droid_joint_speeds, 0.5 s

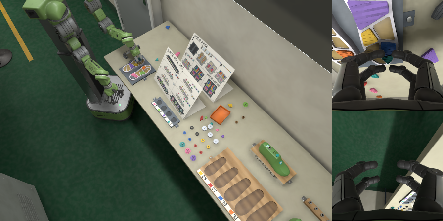R joints 41 -38 72 73 42 -118 -61, 370 -435 68, 17 -10 -98, 49 87 0, 37, tips 18 -27 131, 18 26 131, -18 26 131, -18 -26 131. L joints -38 -1 28 83 119 135 108, 440 -27 35, 17 10 -98, -55 83 -1, 12, tips 18 15 131, 18 -13 131, -18 -11 131, -18 11 131. Torso joints 774. Base. Camera 996 -1274 1593, -15 46 -88, 98 17 -8

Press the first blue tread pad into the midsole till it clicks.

[-0.01, 0.02, 0.00, -0.02, 0.00, 0.00, 0.01, 0.71, 0.000, 0.000, 0.000, 0.000, 0.000, 0.000, 0.000, 0.000, 0.000, 0.000, 0.000, 0.000, 0.00, 0.03, -0.14, -0.02, 0.14, -0.21, 0.16, 0.96, 0.000, -0.007, -0.003, 0.000, 0.008, -0.003, 0.000, 0.008, -0.004, 0.000, -0.009, -0.004, -0.001, 0.000, 0.000, 0.000]
